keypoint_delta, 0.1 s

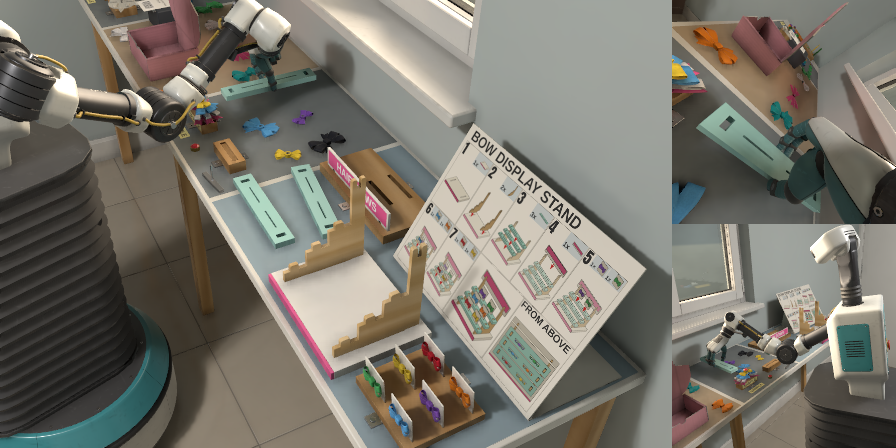R -168 909 1640, 17 97 15, -44 -6 89, 37, tips 15 13 124, 24 66 125, 7 66 125, -10 42 56, -22 42 51. Base. Camera 1735, 0 64 77, 100 0 0

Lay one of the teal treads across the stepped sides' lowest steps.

R504463488493499511508500486t501514498i499494498m499494498r500500501l500500500 B500500500
